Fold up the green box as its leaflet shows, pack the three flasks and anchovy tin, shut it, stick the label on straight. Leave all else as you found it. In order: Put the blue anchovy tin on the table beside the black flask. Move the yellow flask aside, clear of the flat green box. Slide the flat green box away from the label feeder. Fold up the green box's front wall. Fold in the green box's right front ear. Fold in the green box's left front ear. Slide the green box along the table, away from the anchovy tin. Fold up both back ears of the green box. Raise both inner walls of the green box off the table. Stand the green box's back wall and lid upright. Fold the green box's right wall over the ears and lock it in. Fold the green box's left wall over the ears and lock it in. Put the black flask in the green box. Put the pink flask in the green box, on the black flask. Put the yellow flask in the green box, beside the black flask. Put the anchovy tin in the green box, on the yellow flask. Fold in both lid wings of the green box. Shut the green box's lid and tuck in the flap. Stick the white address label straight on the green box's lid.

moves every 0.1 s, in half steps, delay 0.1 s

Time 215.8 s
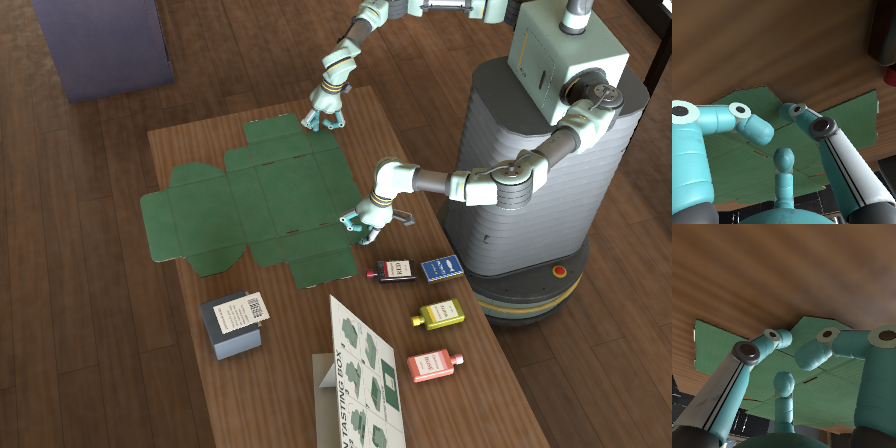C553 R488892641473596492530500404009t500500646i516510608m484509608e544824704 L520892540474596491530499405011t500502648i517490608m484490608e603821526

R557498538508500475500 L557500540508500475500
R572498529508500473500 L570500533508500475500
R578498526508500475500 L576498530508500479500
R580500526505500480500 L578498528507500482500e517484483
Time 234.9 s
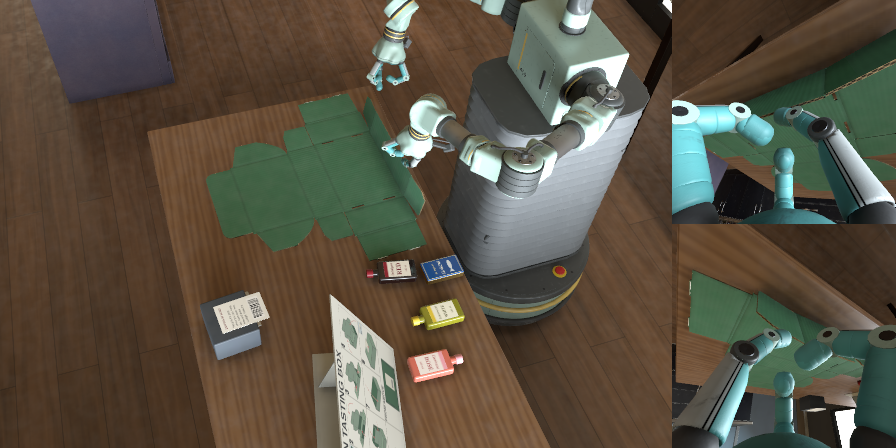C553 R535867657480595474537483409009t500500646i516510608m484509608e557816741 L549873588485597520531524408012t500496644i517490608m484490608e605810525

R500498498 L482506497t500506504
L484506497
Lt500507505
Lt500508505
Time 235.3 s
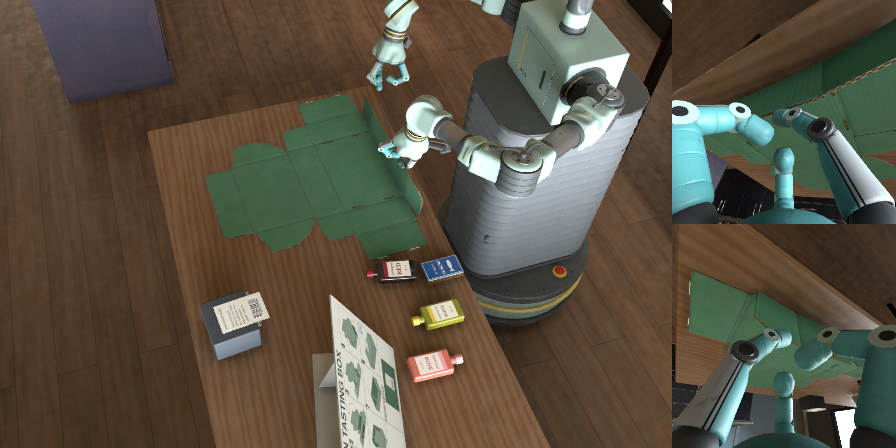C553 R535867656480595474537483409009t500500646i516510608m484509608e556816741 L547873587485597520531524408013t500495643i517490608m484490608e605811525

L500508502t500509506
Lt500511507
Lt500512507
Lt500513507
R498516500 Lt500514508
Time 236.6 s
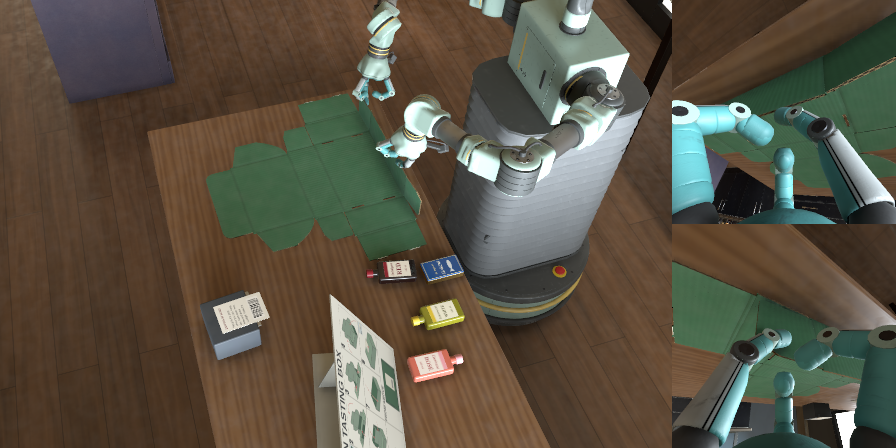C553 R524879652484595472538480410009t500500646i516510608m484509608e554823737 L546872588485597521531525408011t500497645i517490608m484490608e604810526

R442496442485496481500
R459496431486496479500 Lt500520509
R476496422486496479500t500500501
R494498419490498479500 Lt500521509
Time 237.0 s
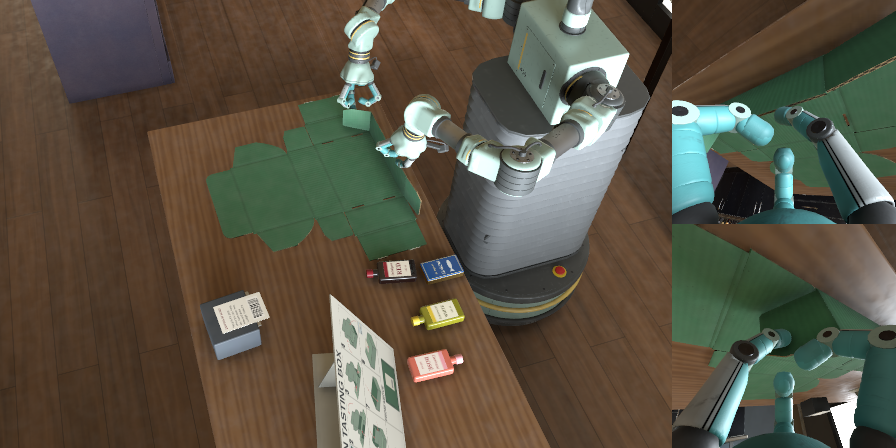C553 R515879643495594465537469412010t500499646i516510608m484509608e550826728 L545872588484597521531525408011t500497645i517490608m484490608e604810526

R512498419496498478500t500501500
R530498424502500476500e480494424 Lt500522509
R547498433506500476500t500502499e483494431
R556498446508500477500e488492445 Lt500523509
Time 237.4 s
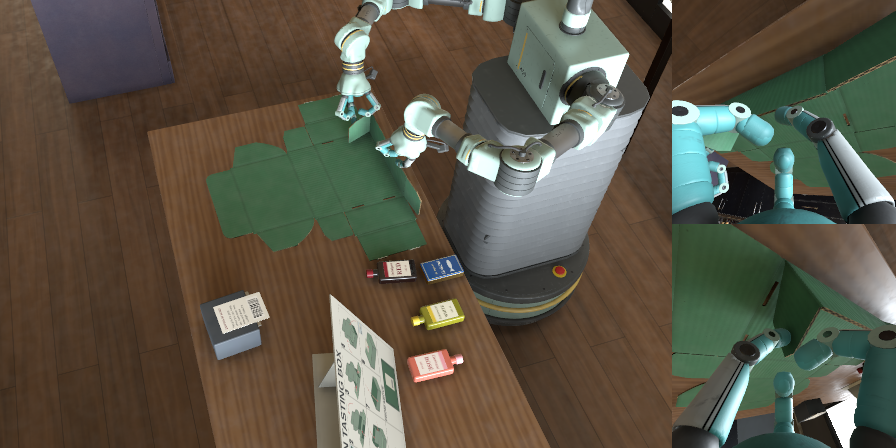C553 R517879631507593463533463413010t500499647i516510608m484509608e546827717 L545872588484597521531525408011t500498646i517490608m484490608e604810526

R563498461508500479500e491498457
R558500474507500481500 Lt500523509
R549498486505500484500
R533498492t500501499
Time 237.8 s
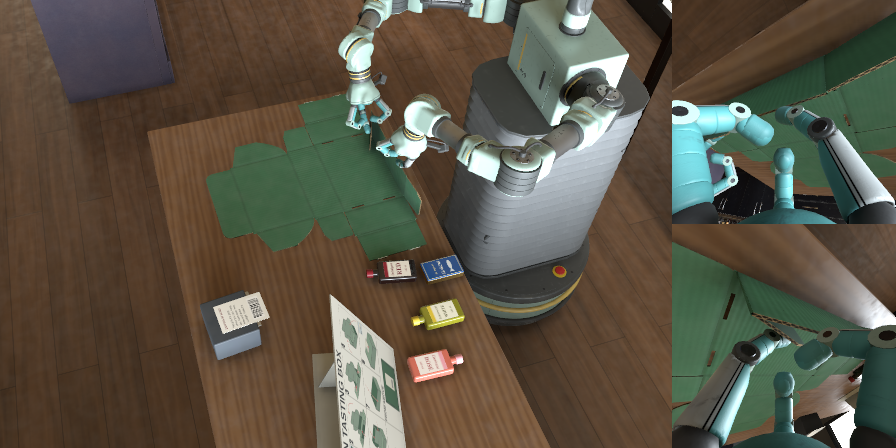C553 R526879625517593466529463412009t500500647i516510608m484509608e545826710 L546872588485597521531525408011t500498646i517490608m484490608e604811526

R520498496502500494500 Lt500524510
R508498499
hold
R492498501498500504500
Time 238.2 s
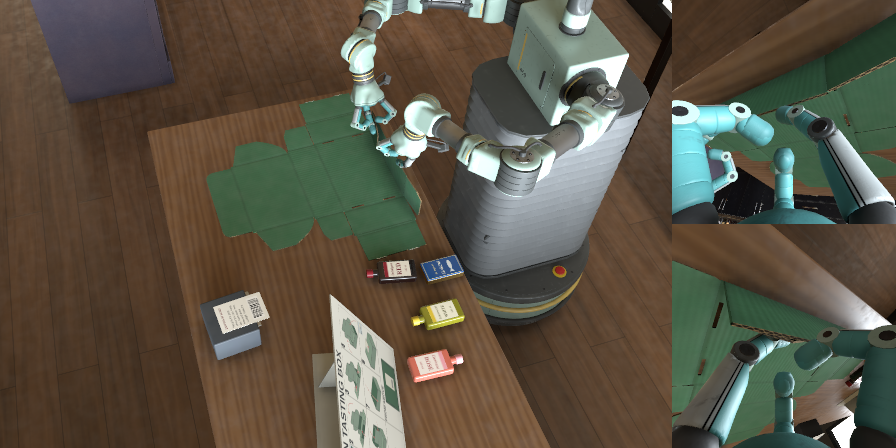C553 R529879625521592468528463411009t500500647i516510608m484509608e544826709 L546872588485597521531525408010t500499646i517490608m484490608e604810526

R473498508497500510500 Lt500524509
R450498522493500518500
R429498543492500527500
R425490563490500531500
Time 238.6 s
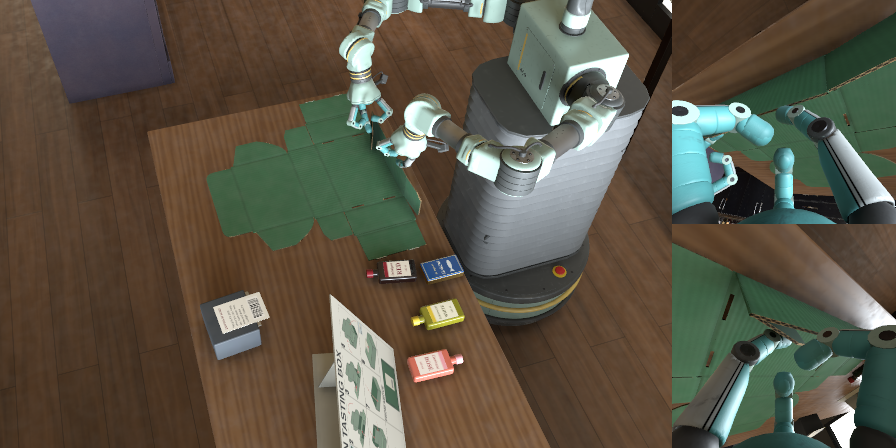C553 R525879626516593466530462412010t500501646i516510608m484509608e545826710 L546872588485597521530525408010t500499646i517490608m484490608e604810526

R436478577494500532500
R457452571496500526500
R476418552499500518500t500499500
R492410529
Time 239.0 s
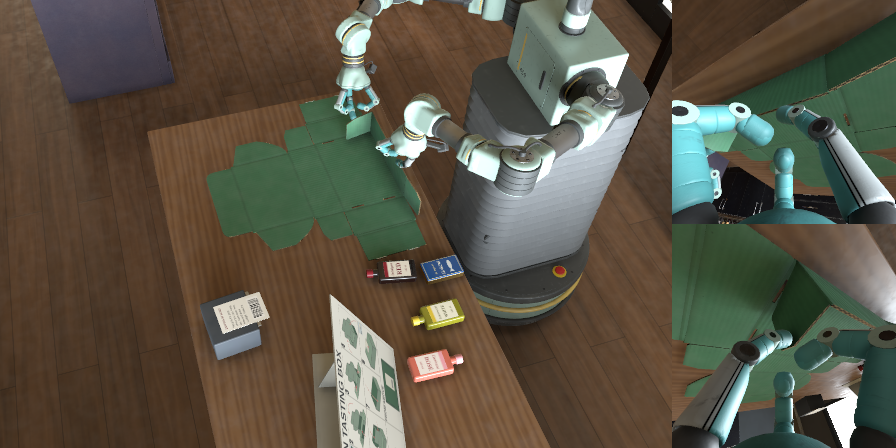C553 R514873638500592462536464414010t500501646i516510608m484509608e548823722 L545872588484597521531525408010t500500646i517490608m484490608e604810526

R499432512
R502466502502500502500
hold
Lt500523509
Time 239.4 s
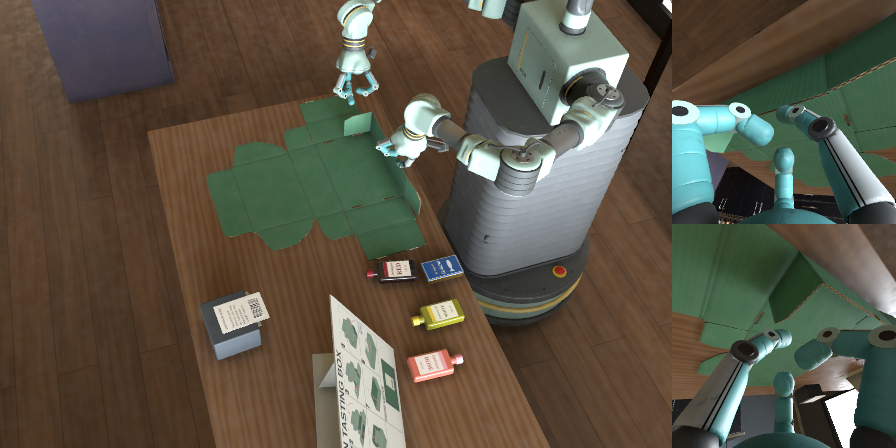C553 R514865640498593462537465414009t500500646i516510608m484509608e548818724 L545872588484597521530525408010t500499646i517490608m484490608e604810526

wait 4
R500498496
hold
hold
hold
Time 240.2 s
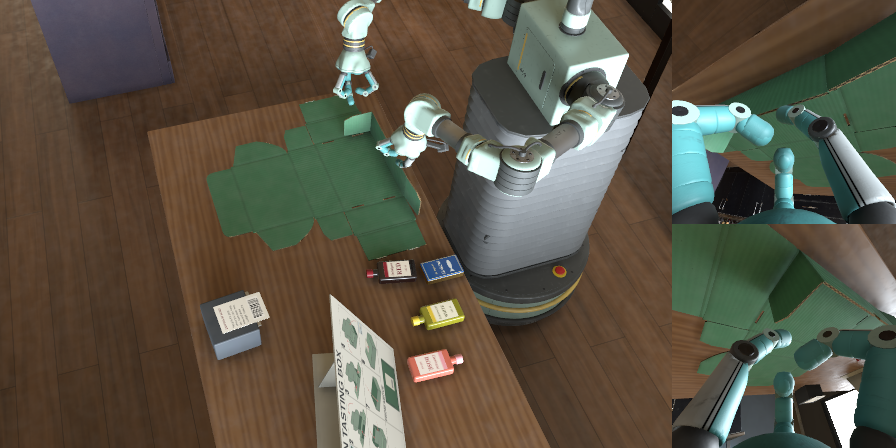C553 R514865640498593462537466414009t500500646i516510608m484509608e548818723 L545872588484597521531525408010t500499646i517490608m484490608e604810526

R525500490502502498500 L514502499498502498500
R548502479506502496500 L524488500
R568502471510502497500 L537470491496502502500
R575500467512502497500 L548460475494500506500
R577500468512502497500 L562464446489500513500t500516505
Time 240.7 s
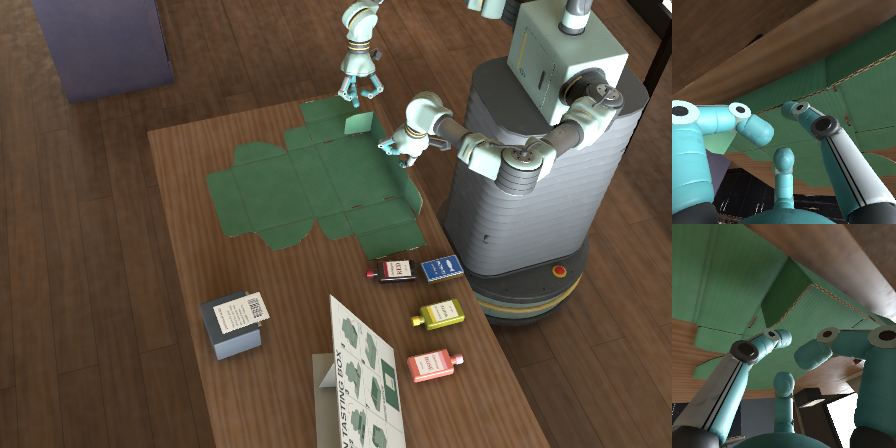C553 R519866638499593465536467412009t500500646i516510608m484509608e548818722 L548870588485597521530524408015t500509651i517490608m484490608e605809525

R579502468512502495500 L576476419485498519500t500499500
R579502468512502495500 L588492398482498525500t500483494e610486426
R574502469512502495500 L590502394480498525500t500479492
R556500478 L568504421485500519500
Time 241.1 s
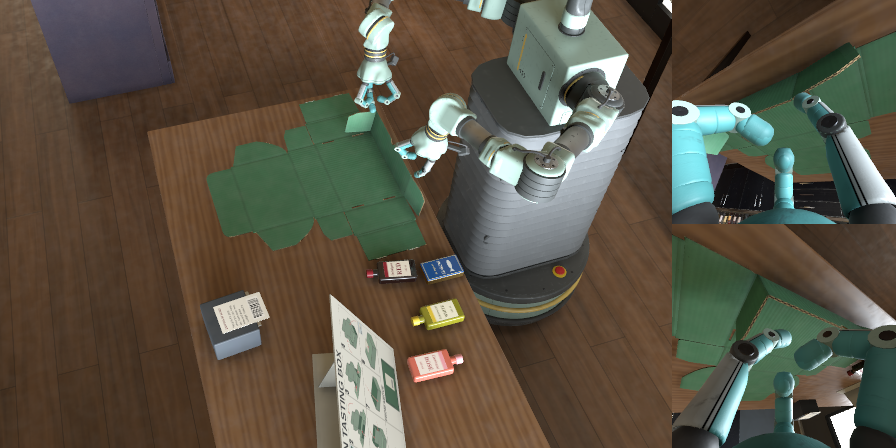C553 R530867633500596471534472410009t500500646i516510608m484509608e547816718 L558866577477596514529520406021t500517654i517490608m484490608e617806516

Lt500492496
R512500497 L515500485496500504500
hold
hold
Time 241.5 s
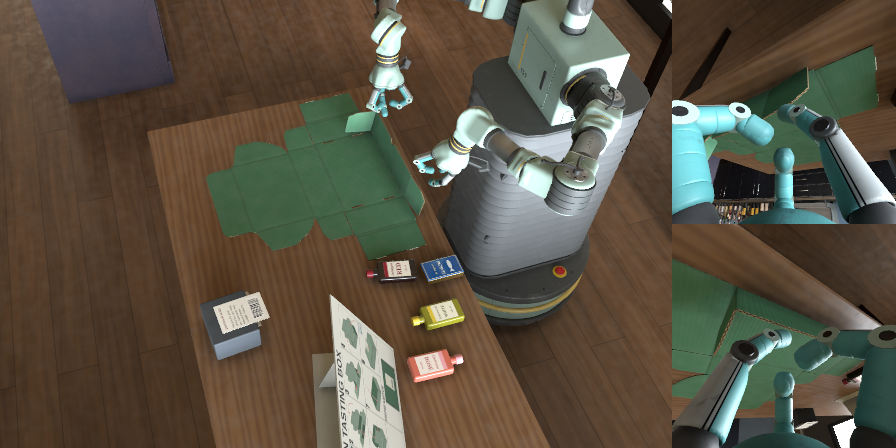C553 R537867630501597475533476409009t500500646i516510608m484509608e546815714 L566867567468595508527517405010t500501647i517490608m484490608e629805509

hold
hold
hold
R504496504
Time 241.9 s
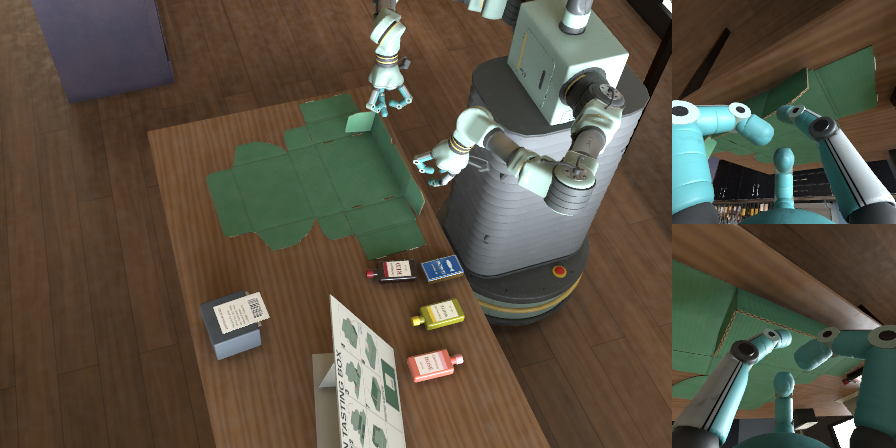C553 R537867630502597475533475409009t500500646i516510608m484509608e546815714 L566867567469595507527516405010t500500647i517490608m484490608e629805509

hold
hold
hold
hold
R496516500
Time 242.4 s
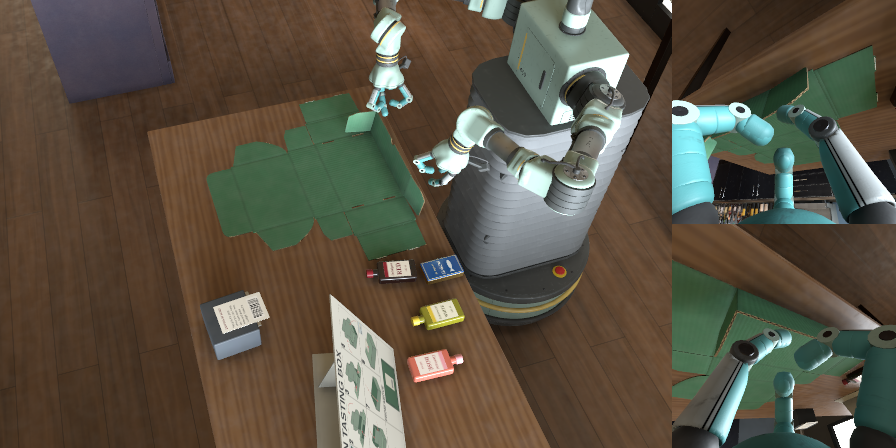C553 R537867630502597475533475409009t500500646i516510608m484509608e546815715 L566867567469595507527516405010t500500647i517490608m484490608e629805509

R492534497
R492542497
R492534497
R492522497
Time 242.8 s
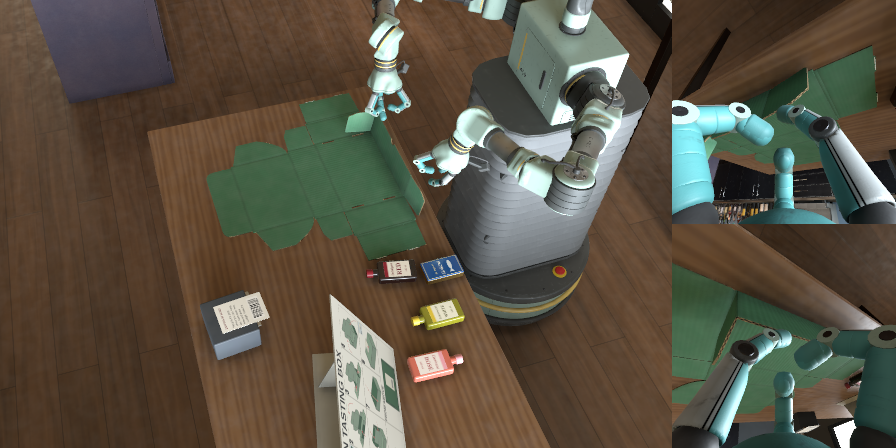C553 R536872629502597475533475409009t500500646i516510608m484509608e546818714 L566867567469595507527516405010t500500647i517490608m484490608e629805509

R490512497t500500501
R488510497
R484508495
R484508495t500494504
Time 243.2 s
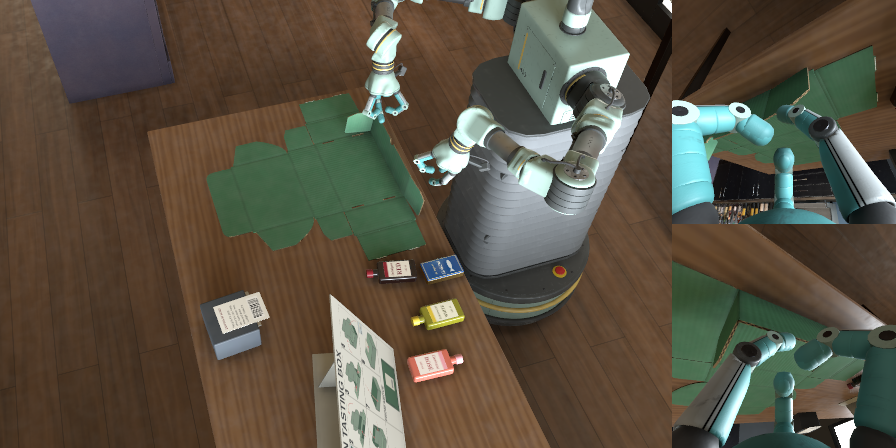C553 R535873629502597474533475409013t500505644i516510608m484509608e546819714 L566867567469595507527516405010t500500647i517490608m484490608e629805509

R484508493t500493505
Rt500491505
Rt500490506
hold
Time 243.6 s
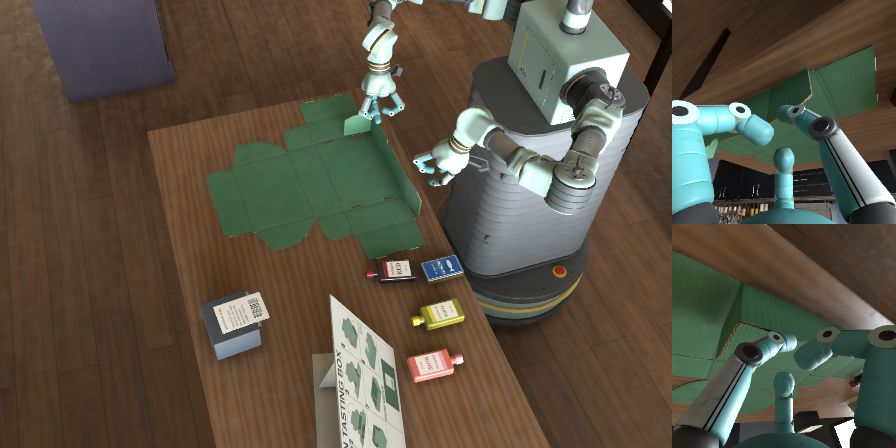C553 R532873629502597474533475409013t500505643i516510608m484509608e545819713 L566867567469595507527516405010t500500647i517490608m484490608e629805509

Rt500488507
R502508498t500487507
Rt500486507
Rt500485508 L498514498
Rt500485508 L492546497
Rt500485508 L482568493
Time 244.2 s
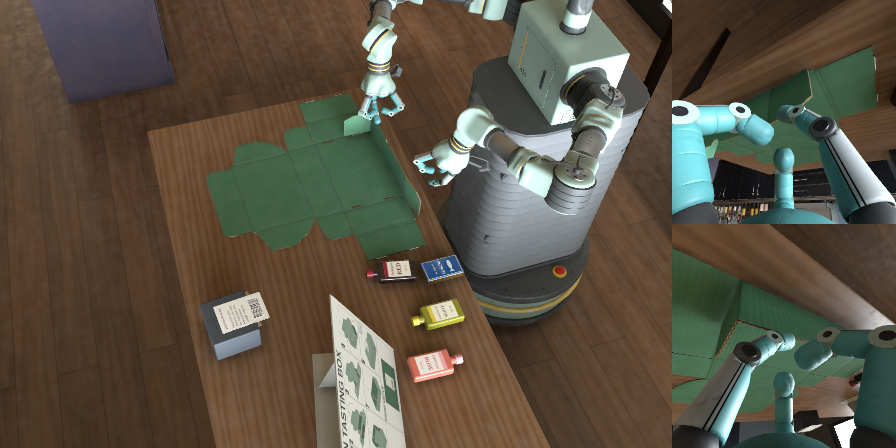C553 R532872628502597474533475409012t500504644i516510608m484509608e545819712 L566867567469595507527516405010t500500646i517490608m484490608e629805509

Rt500484508 L469572490
Rt500484508 L453552484502500500500
Rt500483508 L437528481506502498500
Rt500482508 L427510481512502497500
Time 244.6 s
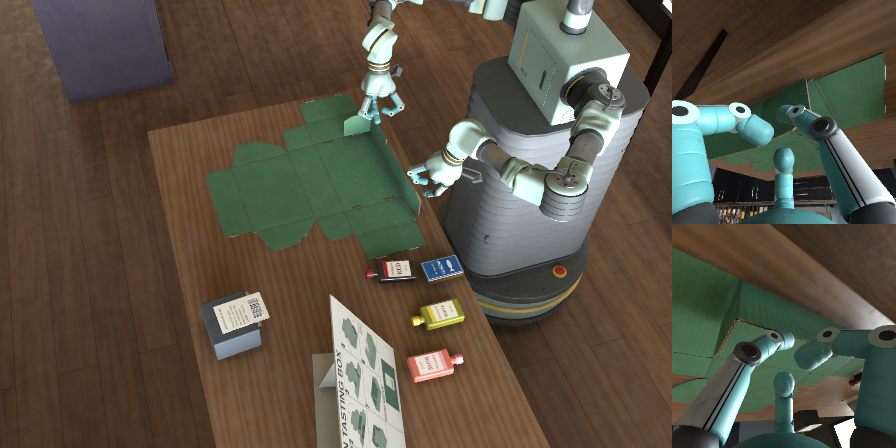C553 R532872628502596474533475409011t500503645i516510608m484509608e545819712 L561878565469595508527517405010t500500646i517490608m484490608e626813510

L421502486518504495500
Rt500481509 L418498496522504496500e460516521
L419498510524504496500
Rt500481509 L424496528525504494500
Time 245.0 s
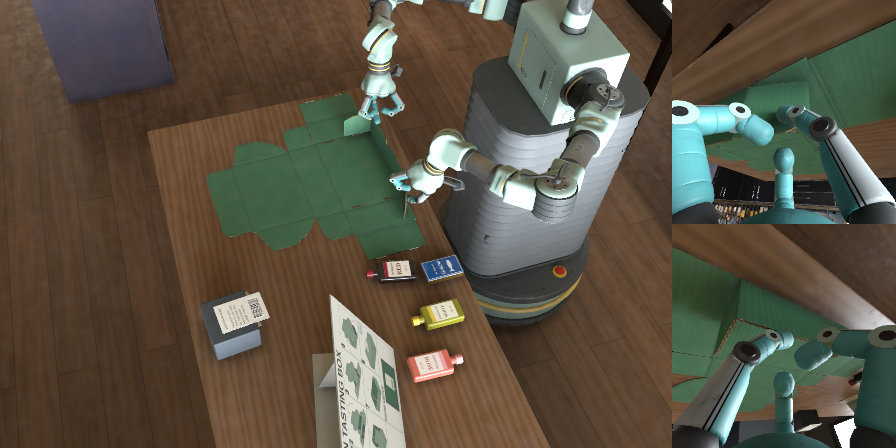C553 R532872628501596474533475409011t500502645i516510608m484509608e545819712 L550879563472595516526523406010t500500646i517490608m484490608e622815511

L432496545523504492500
Rt500480508 L445496560521502490500
L459498571517502485500
Rt500480509 L476498578513500481500t500499500
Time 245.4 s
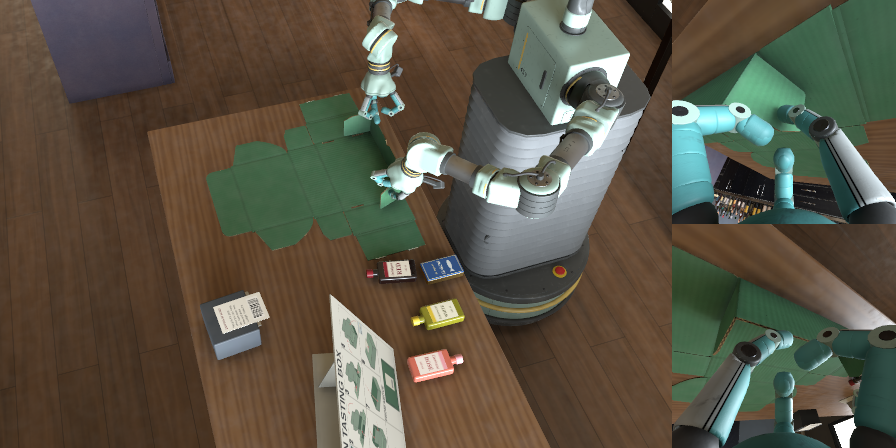C553 R532872628501596474533475409010t500502646i516510608m484509608e545818712 L539879569476593528526534410010t500501647i517490608m484490608e614817517

Rt500480509 L494498582512500479500
L512498577510500477500
Rt500479509 L525500570508500477500
Rt500478509 L530500556505500480500
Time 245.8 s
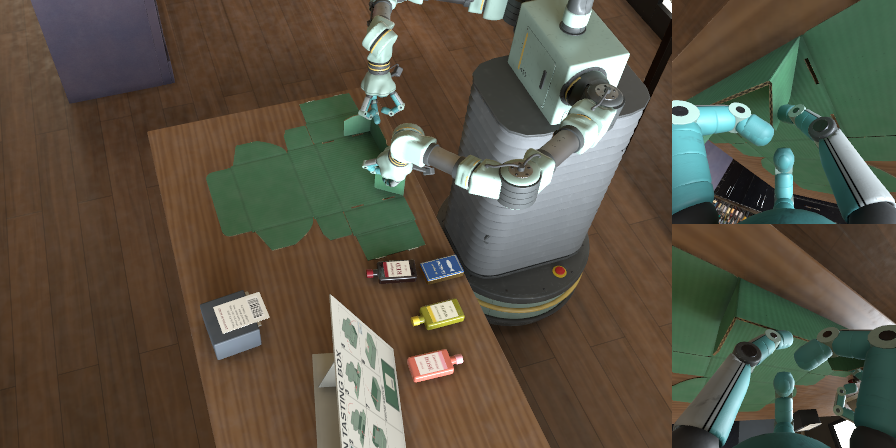C553 R532872628502596474533475409010t500502646i516510608m484509608e545818712 L537879581486593535529537412010t500501647i517490608m484490608e605818524

L529500542505500484500
L522498526
Rt500477509
L506498506
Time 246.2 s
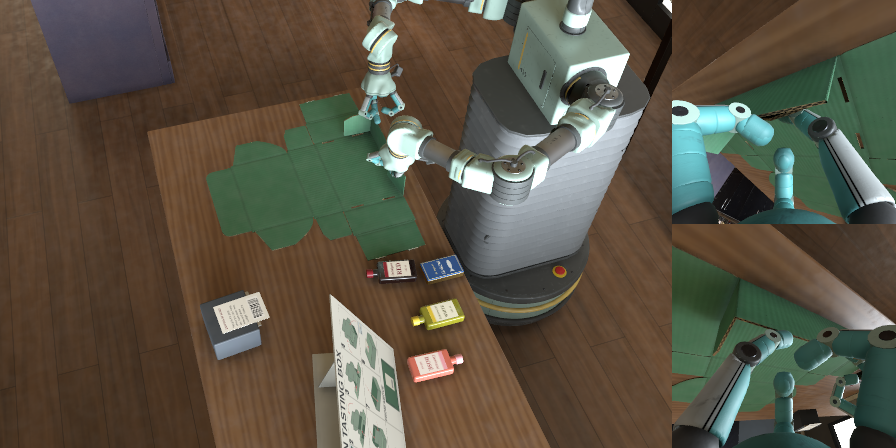C553 R532872628502596473533474409010t500502646i516510608m484509608e545818712 L541879588495593538533537413010t500500647i517490608m484490608e602819527

hold
L494498494498500502500t500498499
L484498479497500510500
Rt500477509 L475498452493500518500
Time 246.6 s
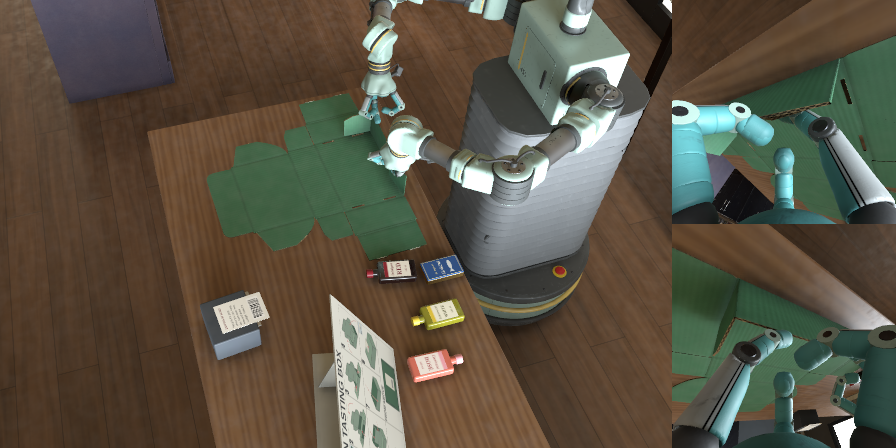C553 R532872628502596474533474409010t500501646i516510608m484509608e545818712 L542879588495592538533537413010t500500647i517490608m484490608e602819527

L472496422490500527500
L481490404488500531500
L497478402486500531500
L510452419486500523500t500501500
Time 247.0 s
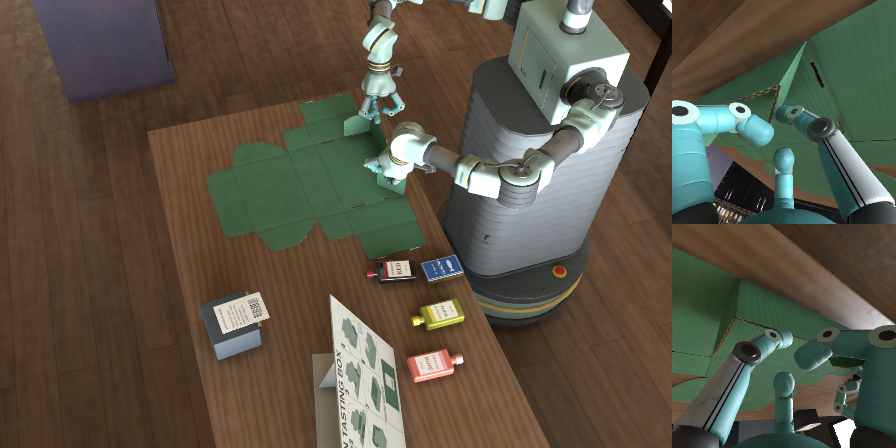C553 R532872628502596473533474409010t500501646i516510608m484509608e545818712 L538879579485593534529537412010t500499646i517490608m484490608e607818522

Rt500476509 L514416445489500515500
L510410471
L507432490
Rt500477508
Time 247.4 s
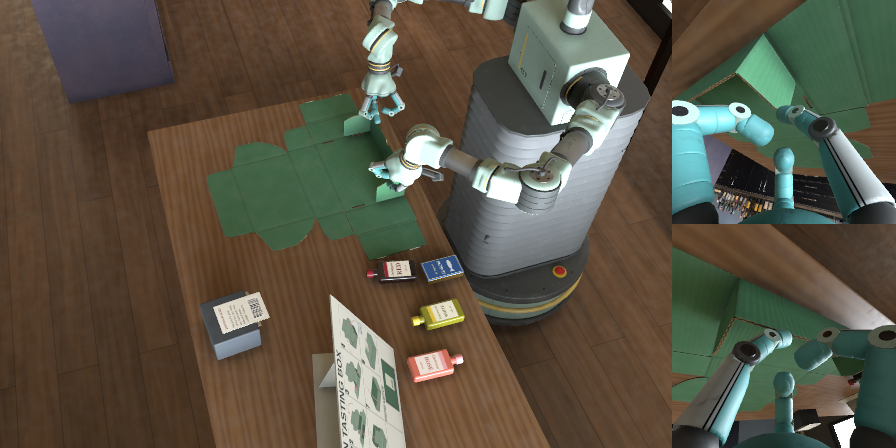C553 R532872627502596473533474409010t500500646i516510608m484509608e545818712 L539868567474592528525534409010t500500646i517490608m484490608e615811516

hold
hold
Rt500478509 L500496502
R501512508 L504496500
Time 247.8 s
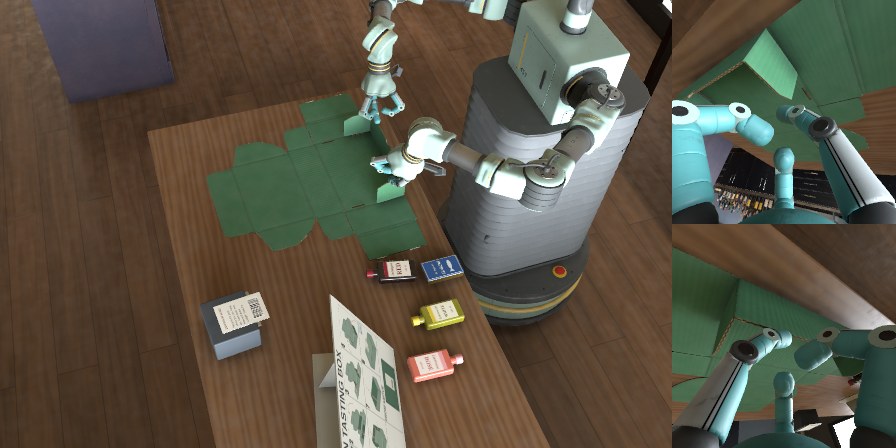C553 R532872627502596473533474409009t500500646i516510608m484509608e545818712 L539865567475593528525534409010t500500646i517490608m484490608e615811516

R499498512504500500500 L521494490492498499500
R497480520504500502500 L542490479486496499500
R491466539505500508500t500479508 L560486470480494501500e540468481
R487460565505500512500t500482507 L569484465476494500500
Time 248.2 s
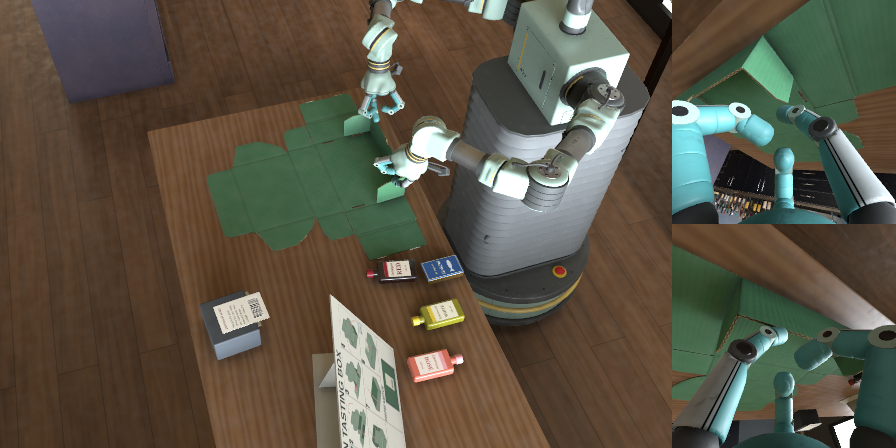C553 R532870629501597474533476409014t500492650i516510608m484509608e545817712 L542865565475594524526530408010t500500646i517490608m484490608e617810515

R479460595507500519500t500487504 L573482463476494500500
R473460618508500525500t500507498 L573482463476494500500
R470462634510502527500t500515495 L573484463476494500500
R470466632510502527500t500516494 L569486465476494498500
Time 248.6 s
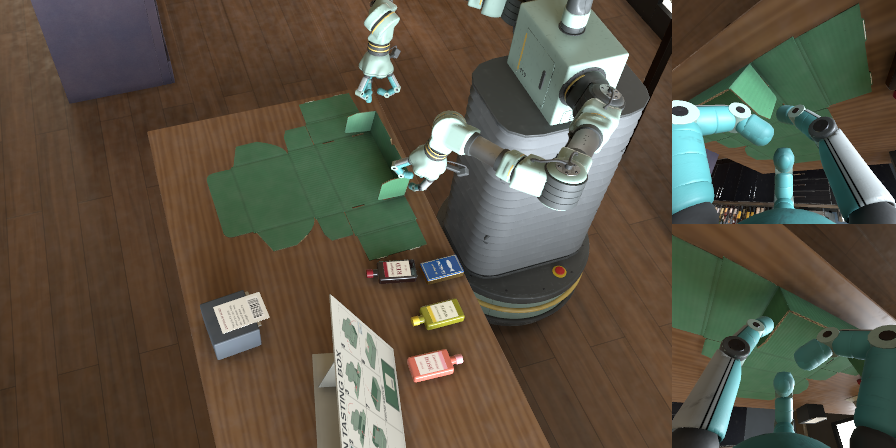C553 R527864646489597479536484408019t500486653i516510608m484509608e550811727 L555862558473596509529517406010t500500646i517490608m484490608e627803511

R479476599507502519500t500514494 L550490474
hold
L512496495496498500500
R500496504502500502500 L504498498
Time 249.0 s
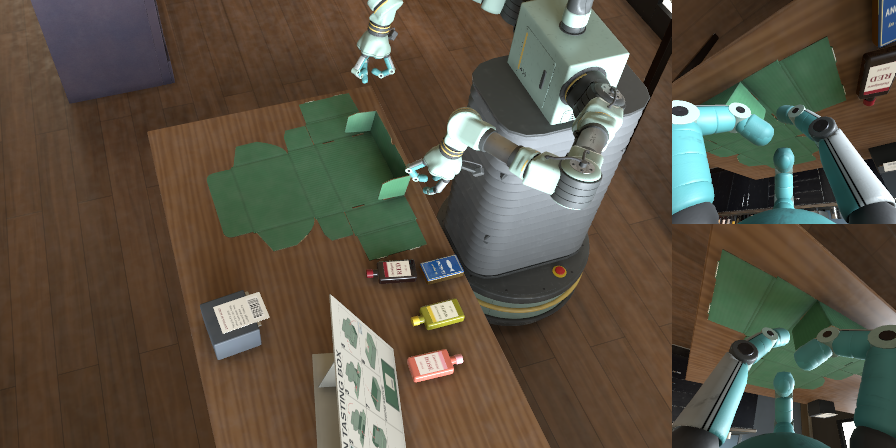C553 R524861658481596481536489407010t500499647i516510608m484509608e555810736 L561861555474596502531510406010t500500646i517490608m484490608e631801510

hold
hold
hold
hold
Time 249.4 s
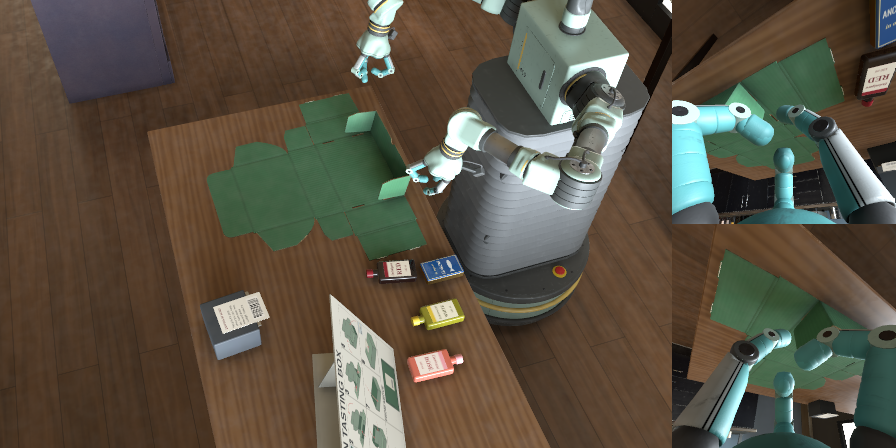C553 R524861658481596482536490407010t500500647i516510608m484509608e555809736 L561861554474596501532510406010t500500646i517490608m484490608e631801509

hold
B506501499
B516501499
R498500500 B529500499
B539499498
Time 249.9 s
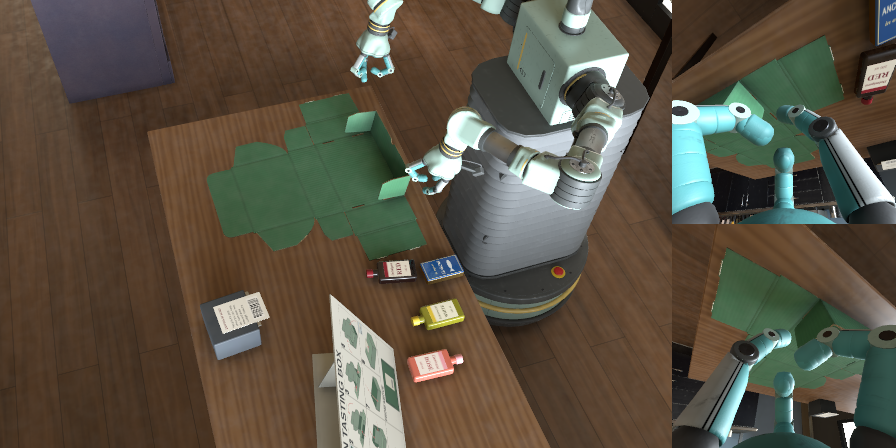C553 R523860658480596482536490407010t500500647i516510608m484509608e553809735 L559860554473596501531510406010t500500646i517490608m484490608e629801509

B546500497
B550500497
B551500498
B549500498
